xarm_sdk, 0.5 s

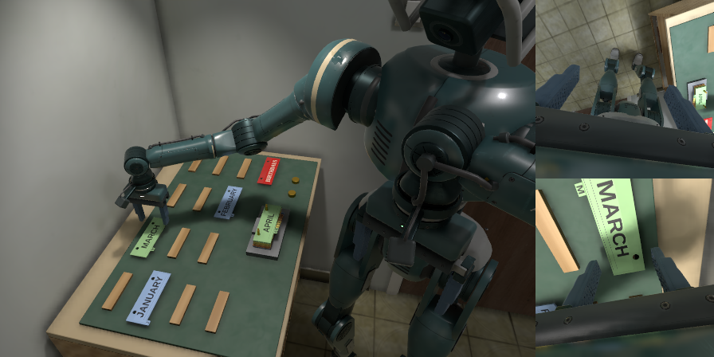R 349 -614 54, 0 2 -100, 53 -85 -2, 66. L 339 98 438, 0 0 -100, 0 -100 0, 110. Base. Camera 678 199 862, -54 -55 -64, -70 71 -2
right.set_servo_cartesian([349.3, -614.2, 53.7, -179.1, -0.5, 31.8])
right.set_gripper_position(512)
left.set_servo_cartesian([338.6, 98.1, 438.0, 180.0, 0.0, 0.0])
left.set_gripper_position(850)
base.move(0.0, 0.0, 0.0)

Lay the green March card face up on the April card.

right.set_servo_cartesian([347.4, -614.4, 44.2, -179.3, -0.5, 31.8])
left.set_servo_cartesian([338.7, 98.3, 437.8, 180.0, 0.0, 0.0])
base.move(-0.1, 0.1, 0.0)
